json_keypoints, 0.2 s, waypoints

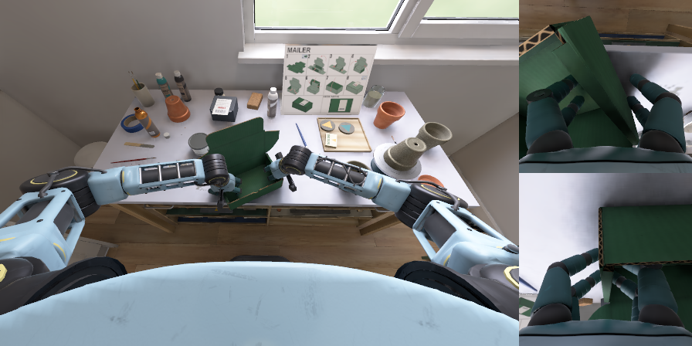R 480 -55 788, 37 23 -90, -45 89 4, 3, tips 18 -11 127, 19 8 128, -19 9 127, -19 -10 127. L 407 134 772, 19 3 -98, -2 100 2, 65, tips 18 40 131, 19 -41 131, -19 -41 131, -19 40 131. Base. Head 1 60. Camera 113 2 1396, 51 1 -86, 1 -100 0
{"right": {"points": [435.8, -82.4, 895.7, 485.3, -64.9, 787.2, 475.0, -44.8, 788.1], "thumb": [18.0, -10.5, 126.8], "index": [18.6, 8.3, 127.7], "middle": [-18.6, 9.3, 127.0], "ring": [-18.6, -9.7, 127.3]}, "left": {"points": [383.7, 130.4, 889.7, 405.9, 175.8, 772.9, 407.7, 91.2, 771.0], "thumb": [18.5, 40.3, 131.3], "index": [18.6, -40.5, 131.0], "middle": [-18.6, -40.5, 131.4], "ring": [-18.6, 40.4, 131.1]}, "base": [0.0, 0.0, 0.000], "head": [0.012, 1.040]}

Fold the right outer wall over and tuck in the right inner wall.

{"right": {"points": [437.7, -82.7, 888.2, 484.9, -64.4, 779.0, 475.9, -46.6, 779.9], "thumb": [18.3, 5.2, 119.0], "index": [18.6, -18.6, 110.3], "middle": [-18.6, -17.8, 109.9], "ring": [-18.6, 17.1, 111.0]}, "left": {"points": [382.1, 128.8, 887.2, 405.0, 171.2, 771.9, 405.3, 101.2, 767.5], "thumb": [18.5, 40.5, 131.3], "index": [18.6, -27.1, 132.2], "middle": [-18.6, -40.8, 131.4], "ring": [-18.6, 16.3, 128.0]}}
